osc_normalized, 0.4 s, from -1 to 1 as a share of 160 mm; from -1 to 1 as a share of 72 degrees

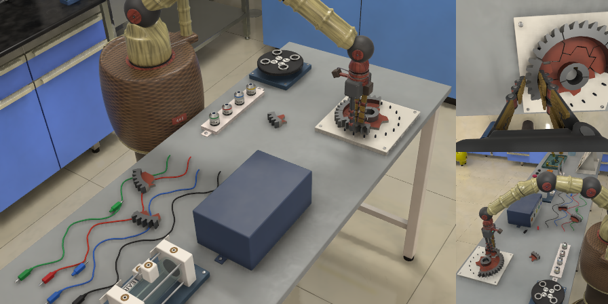R 668 430 68, 0 -1 -100, -33 94 0, 29. Base. Camera 1888 -788 1304, -68 40 -62, 55 83 -7

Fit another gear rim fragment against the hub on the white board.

[-0.002, 0.003, -0.052, 0.000, 0.000, 0.000, 0.62, 0.000, 0.000, 0.000]
